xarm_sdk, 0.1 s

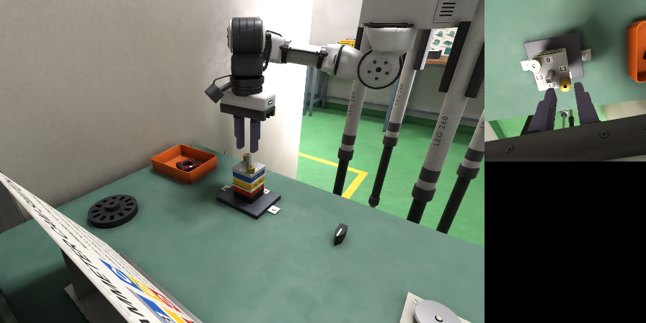R 671 19 133, 0 0 -100, 45 -89 0, 27. Base. Camera 945 510 390, -41 -78 -47, -88 48 -1
arm.set_servo_cartesian([670.7, 19.4, 133.0, 180.0, 0.1, 26.5])
arm.set_gripper_position(205)
base.move(0.0, 0.0, 0.0)

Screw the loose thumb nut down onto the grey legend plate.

arm.set_servo_cartesian([670.6, 19.3, 113.5, 180.0, 0.2, 37.5])
arm.set_gripper_position(0)
base.move(0.1, 0.0, 0.0)
